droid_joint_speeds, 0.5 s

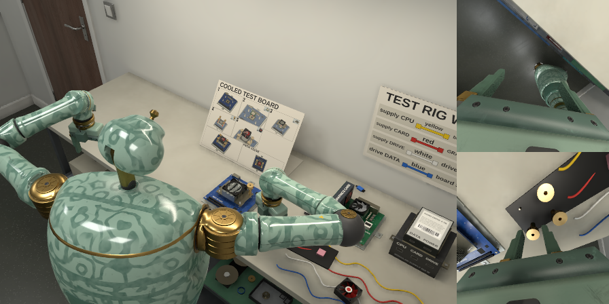R joints 90 74 -97 130 108 -96 -55, 363 -314 904, 0 0 -100, -64 -77 0, 36. L joints 104 73 -80 121 146 -129 95, 396 340 1064, 0 0 -100, 0 -100 0, 110. Torso joints 309. Base. Camera -532 -437 1981, 73 22 -64, 27 -96 -2

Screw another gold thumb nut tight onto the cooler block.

[0.00, 0.00, 0.00, -0.01, 0.00, 0.00, -0.01, 0.80, 0.00, 0.00, 0.00, 0.00, 0.00, 0.00, 0.00, 0.00, 0.000, 0.000, 0.000, 0.000]
